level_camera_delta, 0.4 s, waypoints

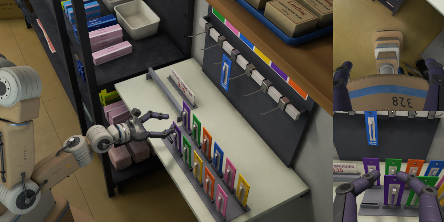R 14 962 849, 87 18 45, 46 0 -89, 28, tips 0 -23 146, 0 22 147. L -471 687 1048, 0 100 0, 89 0 -45, 126, tips 0 75 146, 0 -74 147. Base. Camera 1124, 1 73 68, 100 -1 0

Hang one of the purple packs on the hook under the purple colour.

R485552474500500500501t500500500i500501500 L500500500 B500500500
